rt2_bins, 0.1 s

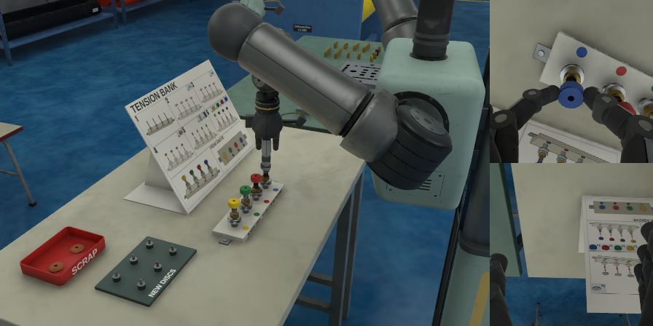R 528 -400 304, 0 0 -100, 0 100 0, 126, tips 0 -75 145, 23 74 147, 0 74 147, -23 74 147. L 402 -114 89, 1 -3 -100, -25 97 -3, 21, tips 0 20 145, 23 -87 141, 0 -18 146, -23 -87 140. Base. Camera 89 1028 701, 27 -84 -46, -95 -30 -1

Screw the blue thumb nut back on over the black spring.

0 128 128 128 128 128 128 0 128 128 128 128 128 128 128 128 128 128 128 128 128 128 128 128 128 86 243 128 128 128 128 128 128 128 128 128 128 128 128 128 128 128
